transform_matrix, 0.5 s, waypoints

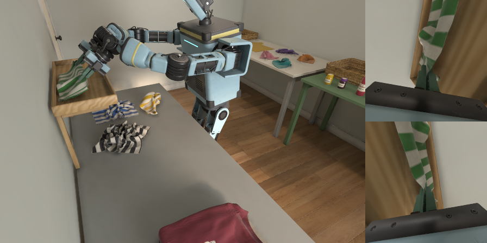R 719 -113 1218, 78 1 -63, 63 1 78, 3. L 718 108 1220, 78 -1 -63, -63 -1 -78, 3. Base. Camera 715 1145 1611, -36 -75 -56, -90 44 0
right matrix: -0.012 0.628 0.778 0.719 1.000 0.011 0.006 -0.113 -0.005 0.778 -0.628 1.218; gripper: 0.003
left matrix: -0.001 -0.628 0.779 0.718 -1.000 -0.006 -0.006 0.108 0.009 -0.779 -0.628 1.220; gripper: 0.003
base: 0.000 0.000 0.000

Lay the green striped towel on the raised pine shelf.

right matrix: -0.014 0.744 0.668 0.690 1.000 0.013 0.006 -0.114 -0.004 0.668 -0.744 1.194; gripper: 0.000
left matrix: 0.000 -0.742 0.670 0.689 -1.000 -0.007 -0.008 0.108 0.011 -0.670 -0.742 1.196; gripper: 0.001
